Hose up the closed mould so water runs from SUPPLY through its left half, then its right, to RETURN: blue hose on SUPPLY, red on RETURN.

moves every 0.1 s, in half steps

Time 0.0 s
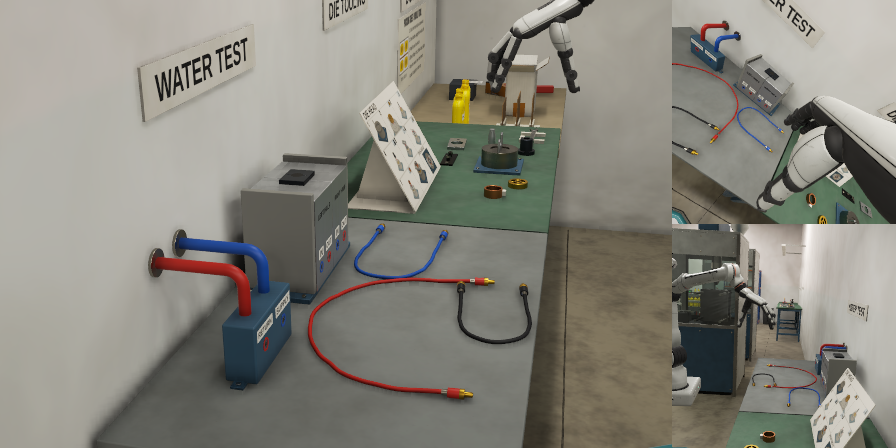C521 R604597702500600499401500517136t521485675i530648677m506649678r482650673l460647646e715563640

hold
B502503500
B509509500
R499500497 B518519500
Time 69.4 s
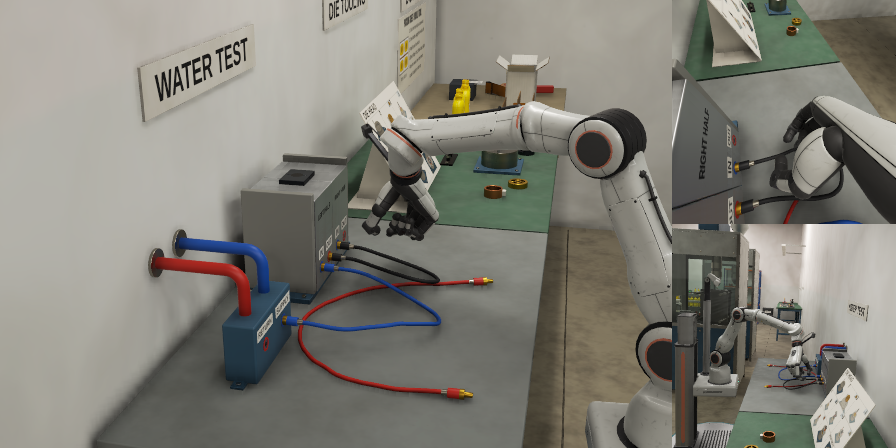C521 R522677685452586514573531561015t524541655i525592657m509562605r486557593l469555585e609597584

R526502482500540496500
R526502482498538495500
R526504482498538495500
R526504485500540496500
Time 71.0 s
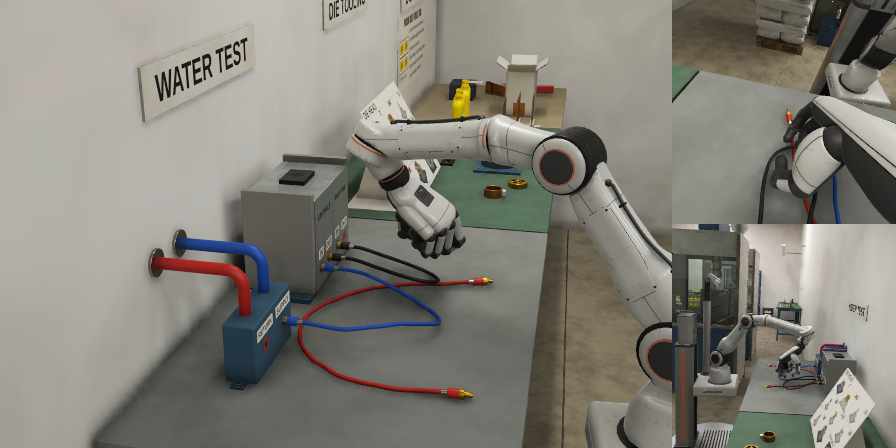C521 R546679673499591542586522454015t524541655i525592657m509562605r486557593l469555585e596606593

R527502487496538498500
R527502487496538498500
R526502489496538498500
R526502489496538500500
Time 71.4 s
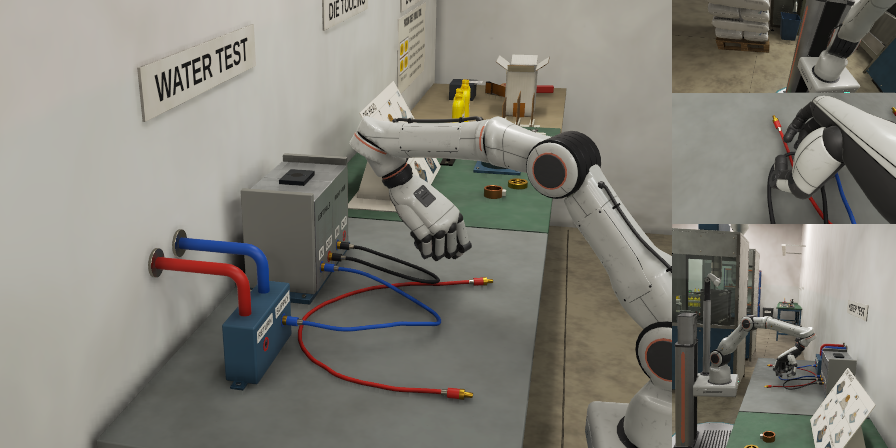C521 R552680671512591539570520431015t524541655i525592657m509562605r486557593l469555585e595609597

R526502489496538500500
R526502489496538498500
R528502490496540498500
R529506488496538498500
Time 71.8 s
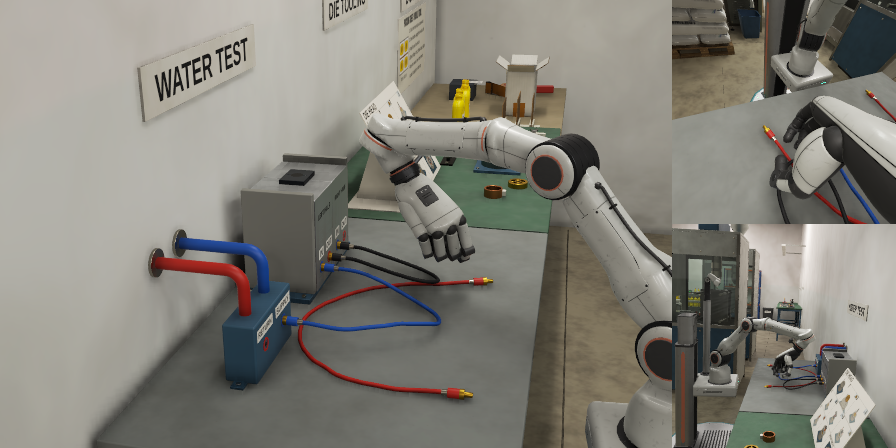C521 R558681668523592531547517414015t524541655i525592657m509562605r486557593l469555585e596612601

R531508489496538498500
R531516489496538495500
R531522489496536491500
R529530488498532487500
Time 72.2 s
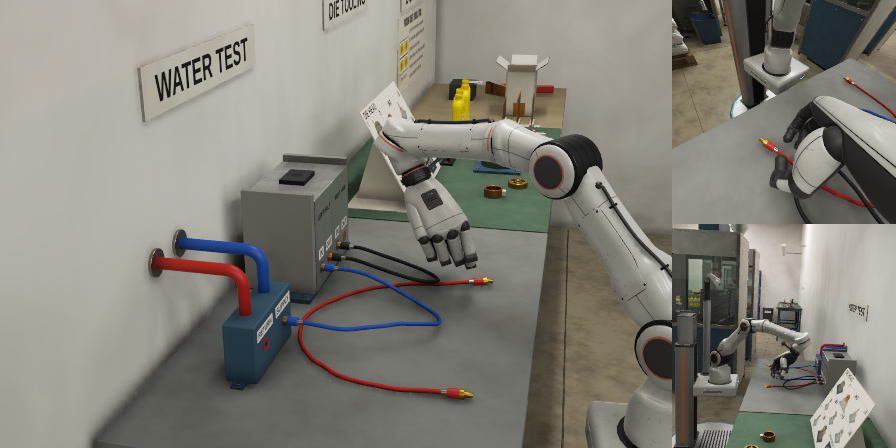C521 R565684666535591521522514403015t524541655i525592657m509562605r486557593l469555585e598613605

R526536489497526485500
R520530492496518486500
R511518497498510492500
R504506497
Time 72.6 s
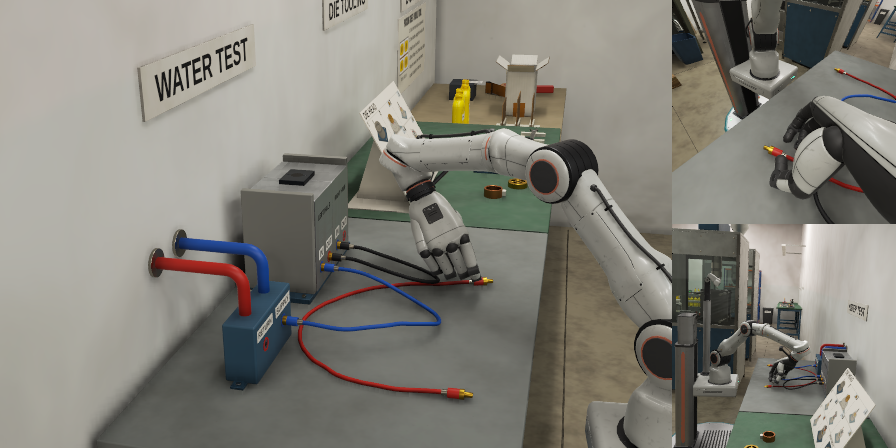C521 R570690664546588513508510401015t524541655i525592657m509562605r486557593l469555585e598616609

R504500497
R504498497500500500500
R501498498
hold
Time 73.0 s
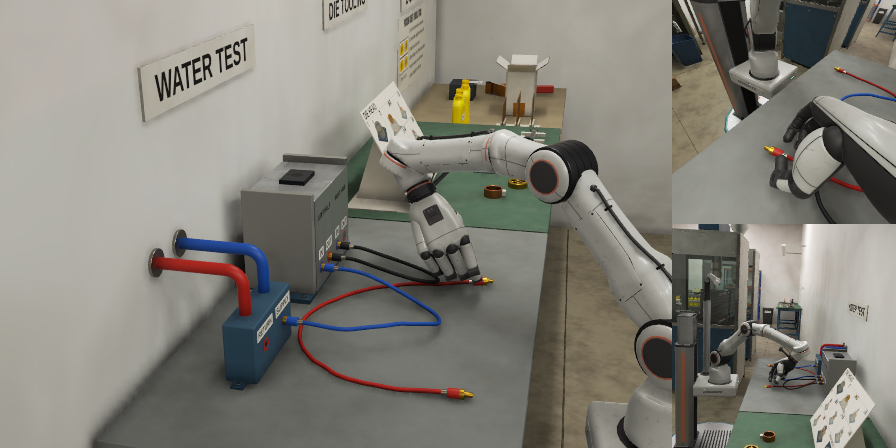C521 R570691664546588513508510401015t524541655i525592657m509562605r486557593l469555585e598616609

hold
hold
R505502498t500504499i500498499
R510508498t501508498i501494498m500500498r500500498l501501498
R513516498t500504499i500497499m500500501r500500501l501500500
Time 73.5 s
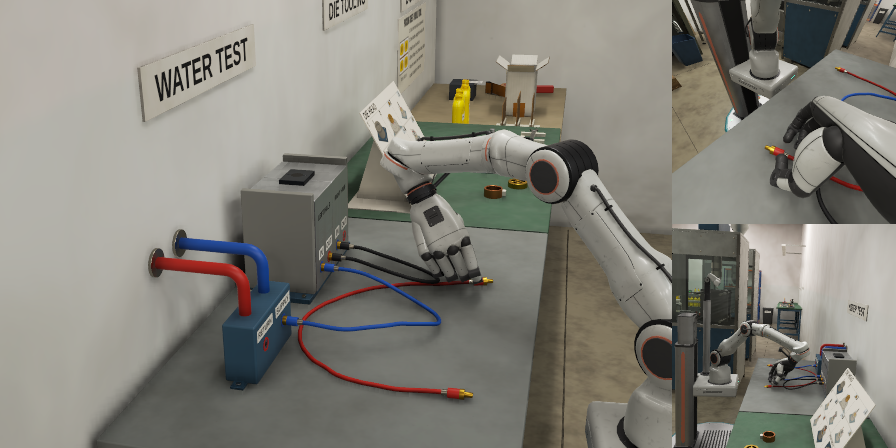C521 R571692664546588513508510401010t525545654i525590656m509562605r486557593l470555584e598616609

R513524498t501506498i501494497m500500498r500500498l501500498
R508526498t501510496i502490495m500500495r500500496l500500496
R504522497t500497501i500500501m500500501r500500501l500500501
R501514498t499495503i499503503
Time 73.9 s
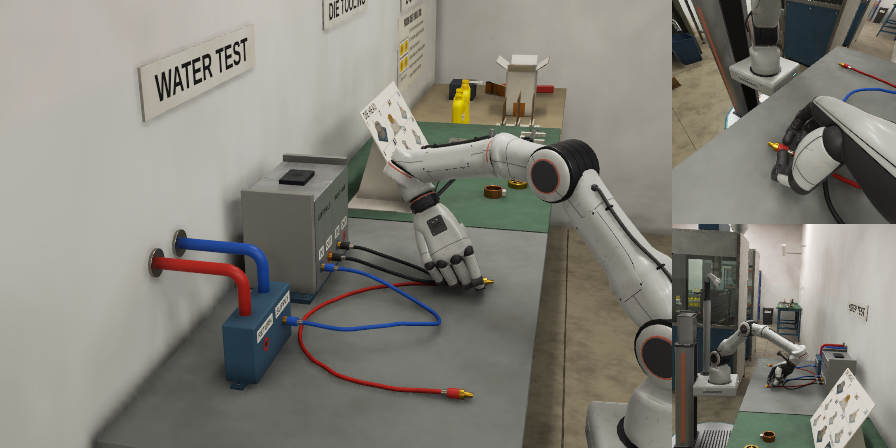C521 R572697664546588513508510401001t526550652i526584653m509562601r486557590l470556581e598616609

R503512499t499500500i499499501m500500502r500500502l500500502
Rt500511496i501491497m500500496r500500496l501501497
Rt501516493i502486494
Ri502488495m500500495r500500496l501501496
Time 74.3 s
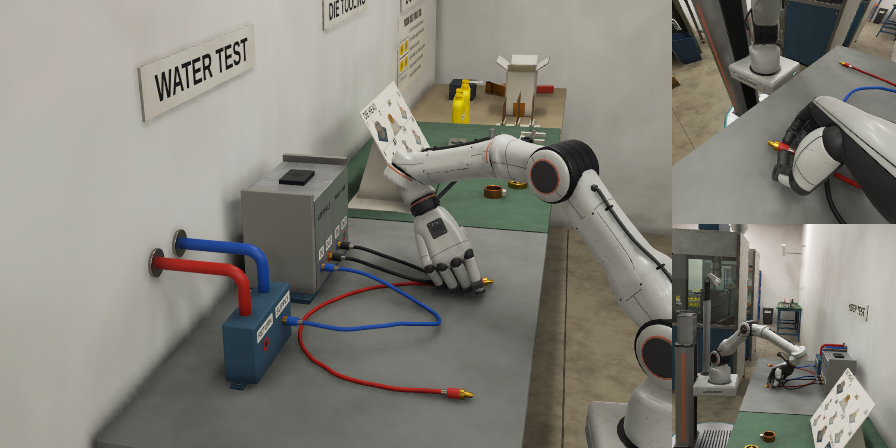C521 R572698663546588513508510401000t525551652i526583654m509562602r486557591l470556582e598616609

Ri502488495m500500496r500500496l501501496
Rt502512496m500500496r500500496
Rm500500496r500501496l500501497
Rm500500496r499501496l500501497
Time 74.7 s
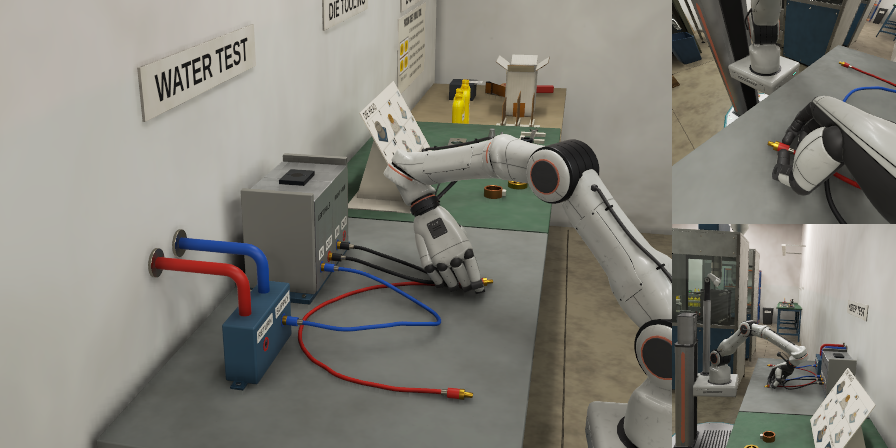C521 R572698663546588513508510401000t525551653i526582654m509562596r486557586l470557578e598616609

R502496501502496501500m500500496r499501496l500501497
R503486504503492504500m500501496r499501497l500501497
R504466509502482508500t502514495i503486494m500501497r500502498l500501497
R505450512505472512500
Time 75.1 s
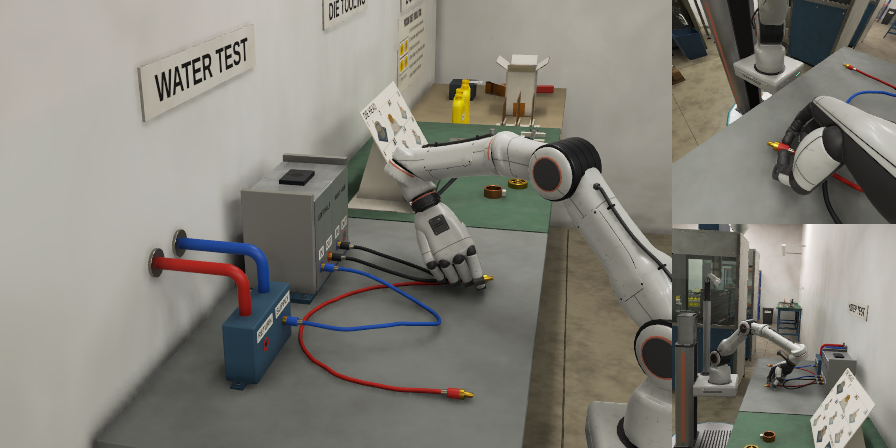C521 R572695665542589517515511402000t525552653i526582655m509563591r486559581l469559573e599614608

R503452515505466512500t502514494m500502498r500502498
R503464520502464508500
R504476527503464504500
R503484529504464502500
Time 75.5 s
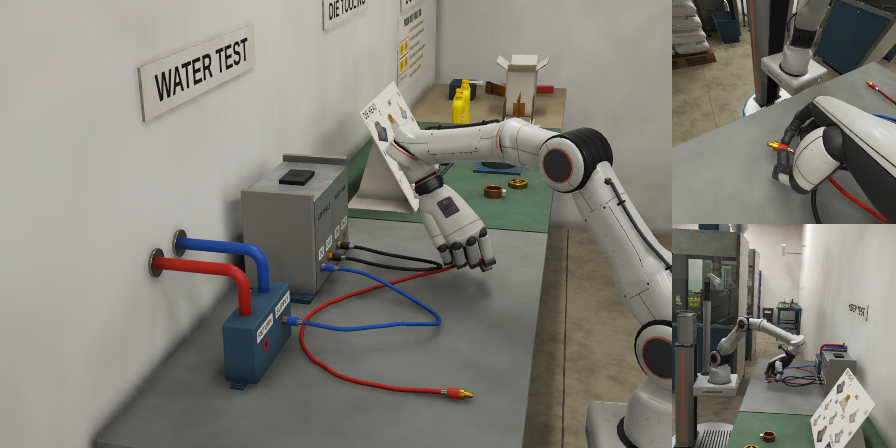C521 R572688669531591527536515408000t525552654i527582656m509564589r486560580l469559572e602609602

R503492529503464499500
R502494530504462500500
R503496529504462500500
R503494529504464500500
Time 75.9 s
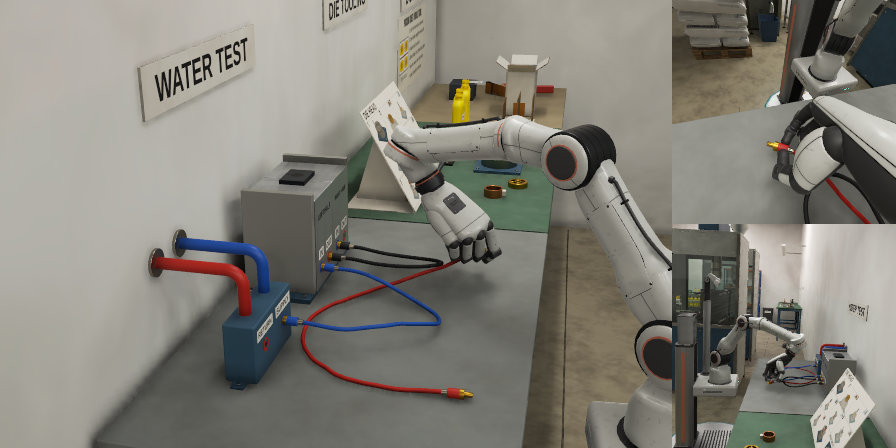C521 R572686678520591537562518424000t525552654i527582656m509565589r486560579l469559572e602607600

R504494531503464499500
R504494531502462501500
R504496531504462502500
R504494531504462502500i501485492r499501500
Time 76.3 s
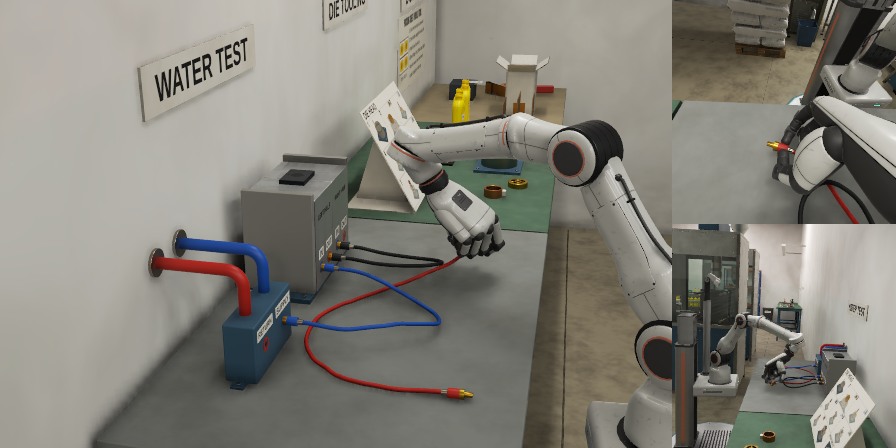C521 R572686685508590542581519445000t525552654i527582656m509565589r486560579l469559572e604604597

R505494530504464502500
R502494530504464502500
R500494530504464502500
R497494528504462502500
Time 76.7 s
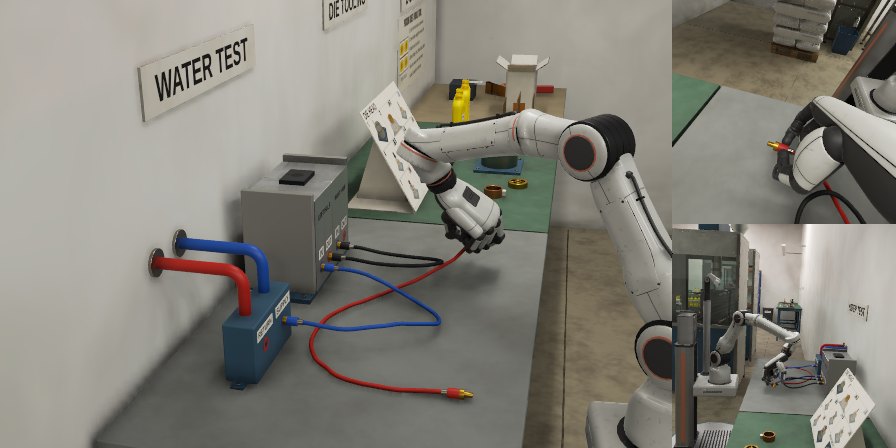C521 R571685692495590544593521469000t525552654i526582656m509565589r485561580l469559572e608601594

R496494525503462504500
R492492523503462504500
R489492521502464501500
R483492518502464501500
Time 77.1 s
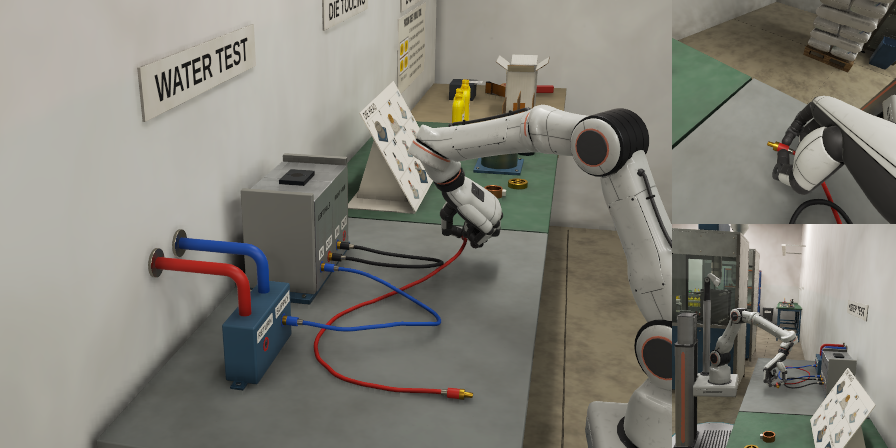C521 R568684698481589541597522496000t525552654i526582656m509565589r485561580l469559572e612598590

R480492516503462504500
R476492512503462504500
R468490508501464503500
R461492504501464503500
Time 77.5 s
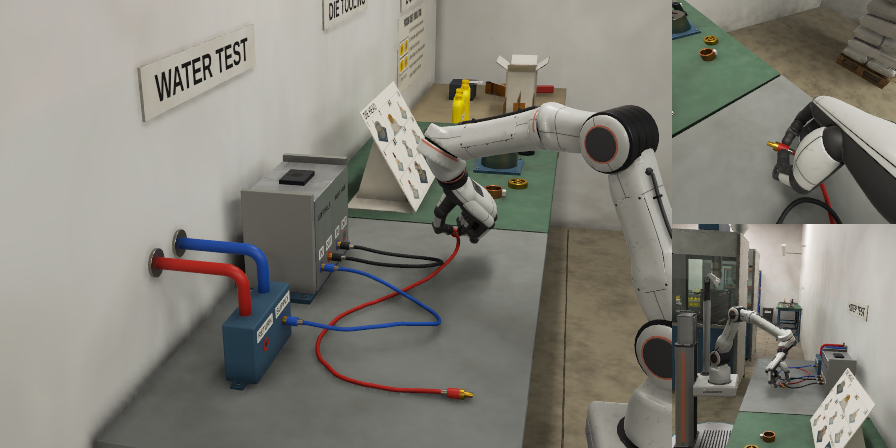C521 R562683701469589535594524523000t525552654i526582656m509565589r485561580l469559572e614596588

R456490502503462504500
R450488496500462504500
R446488494500462504500
R446490494500464504500
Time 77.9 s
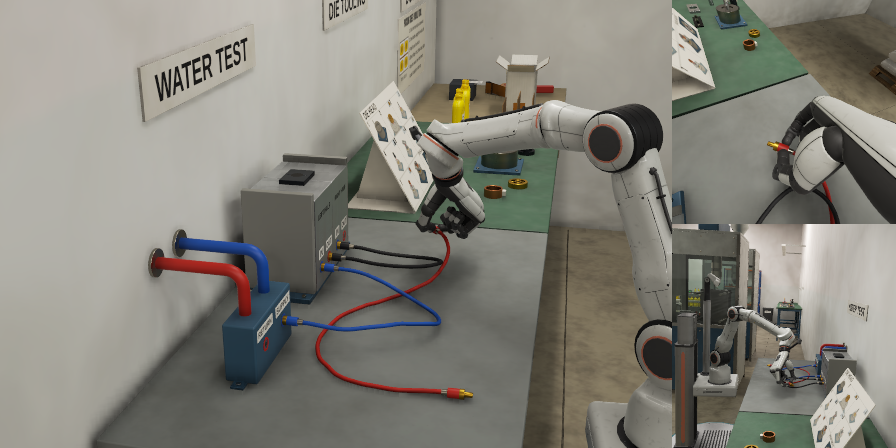C521 R551682700459588524584526548000t525552654i526582656m509565589r485561580l469559572e615595586

R446490494500462504500
R446488494501462503500
R446488496501464503500
R446490496498464504500
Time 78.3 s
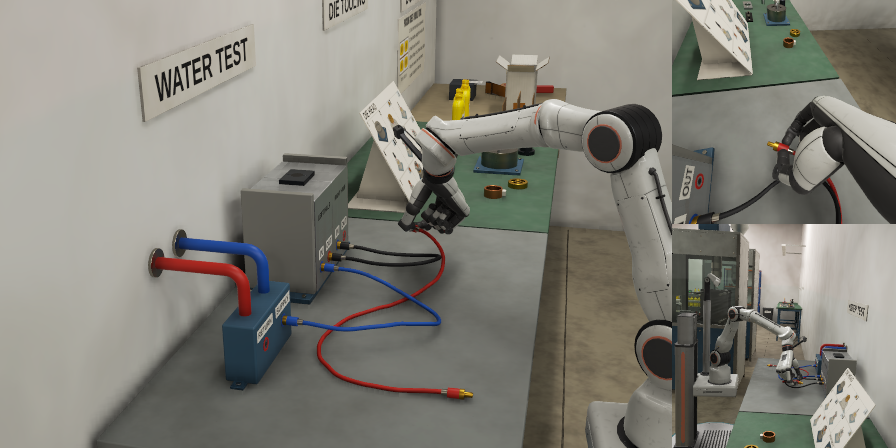C521 R538680699453587512567527569000t524552654i526582656m509565589r485561580l469559572e615595587

R444492495498462504500
R445492498500462504500
R446498499497462505500
R449510502495464504500
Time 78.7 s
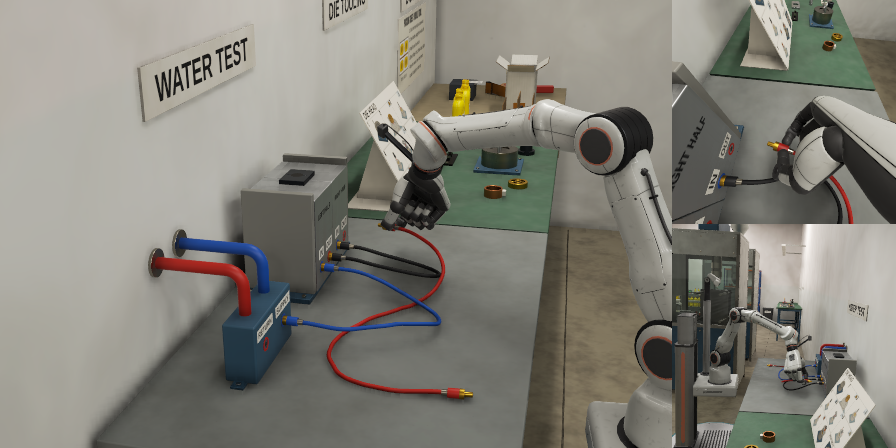C521 R526679697450587496544529585000t524552654i526582656m509565589r485561580l469559572e612598590

R454526510494468503500
R458534511494472503500
R465526511495480504500
R471512507496490503500t503513494
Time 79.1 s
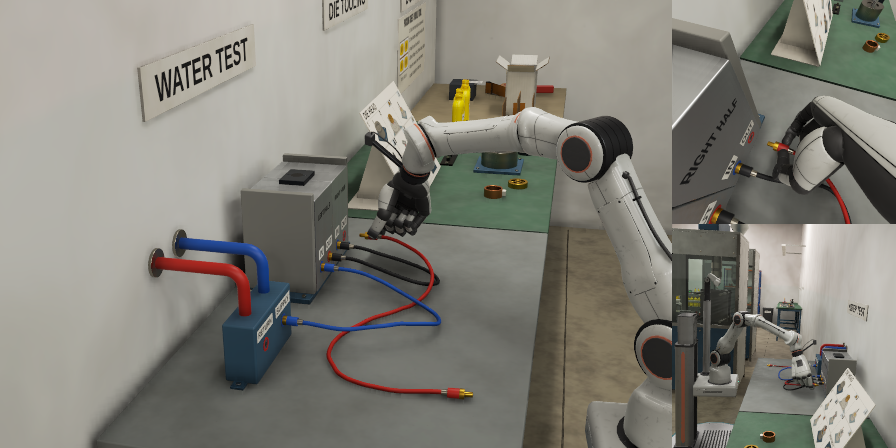C521 R516685699451586482525533591000t525552654i526582656m509565589r485561580l469559572e607603598

R485502503
R493500501
R498496499501500503500
hold
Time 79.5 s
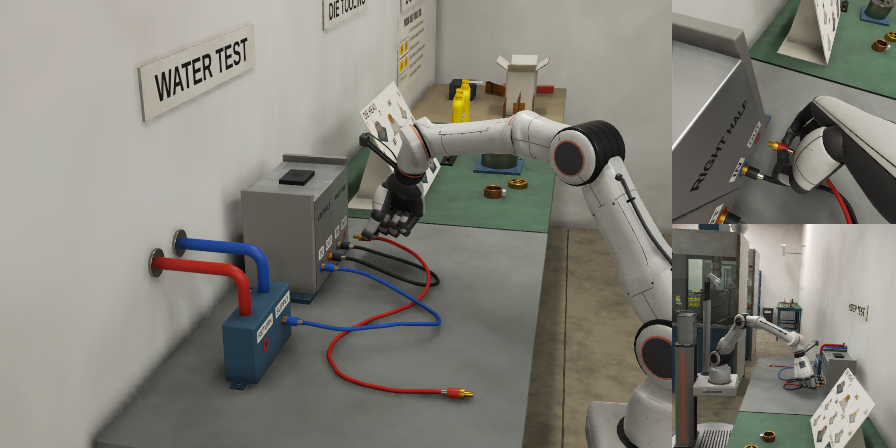C521 R514686700451585480524535591000t525552654i526582656m509565589r485561580l469559572e606605600

hold
hold
R501498498
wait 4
R502496496
hold
Rt502513495i503485491
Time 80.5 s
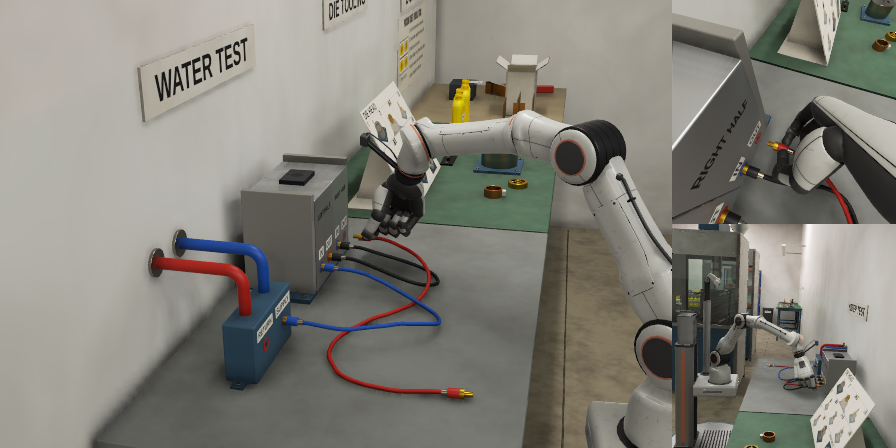C521 R514686699451585481524534591000t525552654i526582656m509565589r485561580l469559572e606605600

hold
hold
R494498503501500503500
R485500508501498503500
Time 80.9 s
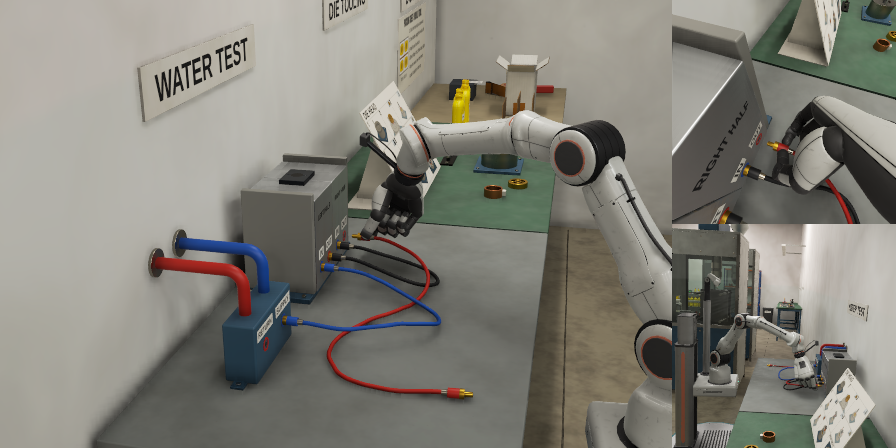C521 R513686700450585481523534591000t525552654i526582656m509565589r485561580l469559572e606605600

R480500508501498503500
R481500506
R485496503
R487496502
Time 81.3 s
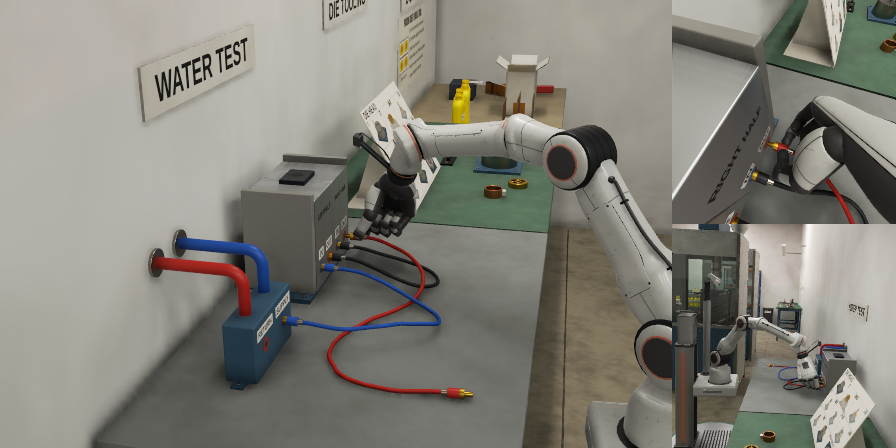C521 R509686701450584480522535591000t525552654i526582656m509565589r485561580l469559572e603608602

R490496502
R494498499
R498496499
hold
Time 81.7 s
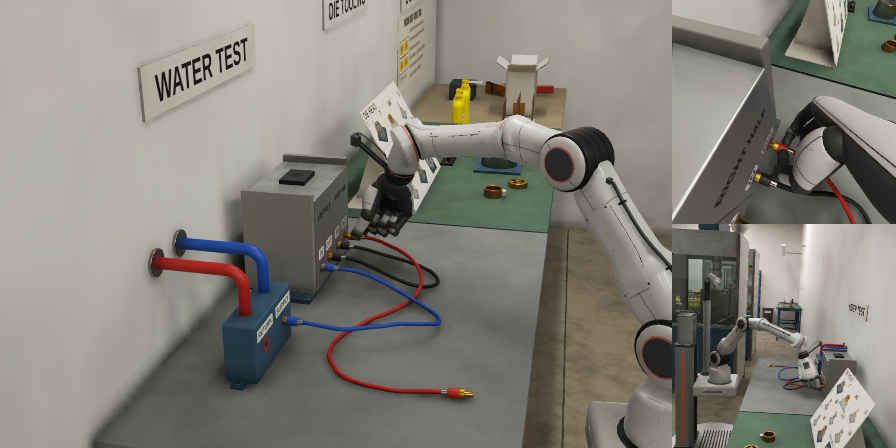C521 R508686702450584481522535591000t525552654i526582656m509565589r485561580l469559572e602609603

hold
hold
R492496498500502500500t504522489i505477485m500499501l500500501
R488494498501504498500t505530483i507471479
R483494498i507470478
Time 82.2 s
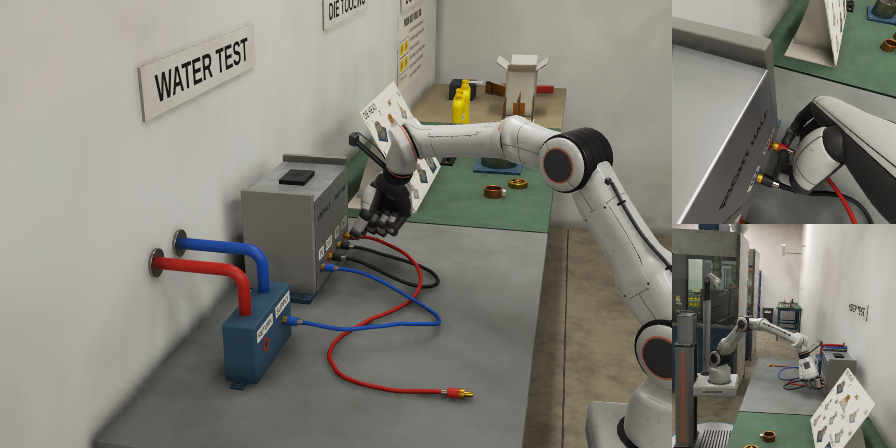C521 R507686702450584481524534591000t525552654i526582656m509564589r485561580l468559573e601609603

R483494498500502500500t505531483i507469478l501500500
R479492498t506531483
R476492498
R476492498t507531481i507469480m500501499
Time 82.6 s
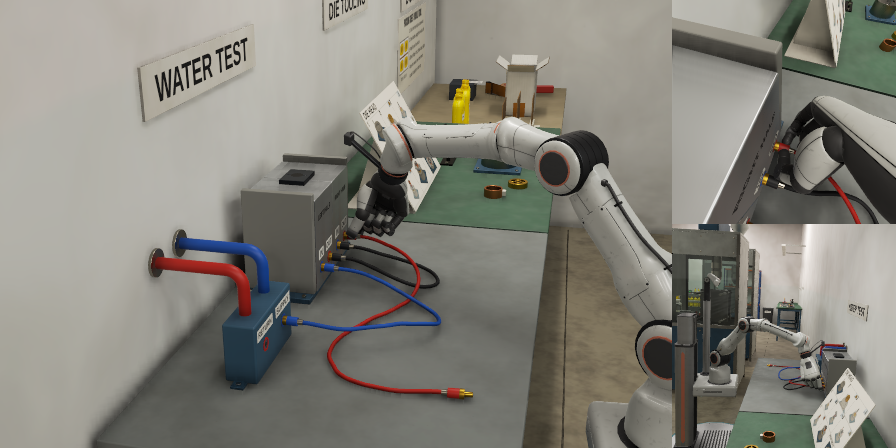C521 R505686702450584482525535590000t523553654i526583656m509564590r485561580l469559572e600611604

R480492499
R479492498
R479492498
hold
hold
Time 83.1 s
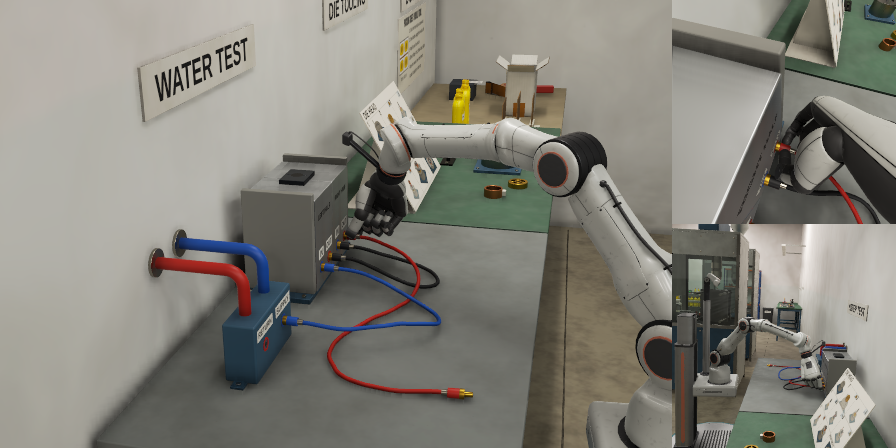C521 R504686702450584482526535590000t521553654i525583657m509565589r485561580l469559572e599611604

R495496497
R508498498
R509498496
hold
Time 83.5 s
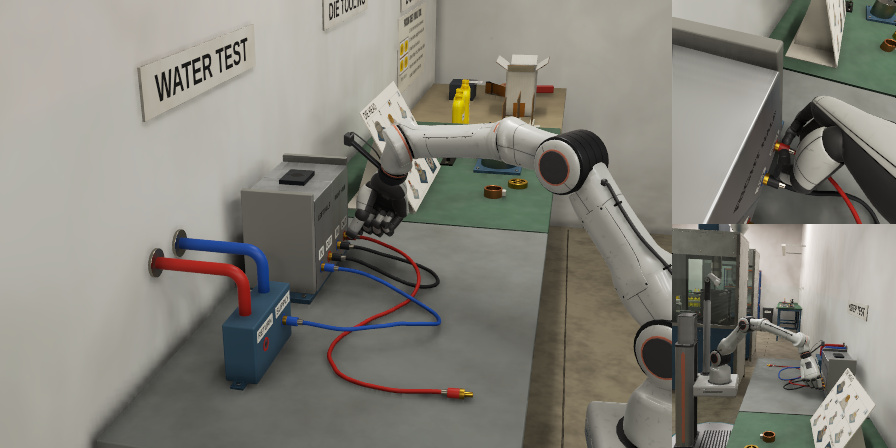C521 R505686702449584482525535590000t523553654i525583657m509565589r485561580l469559572e600610603

hold
R502496496500500500500 B500500500
hold
hold
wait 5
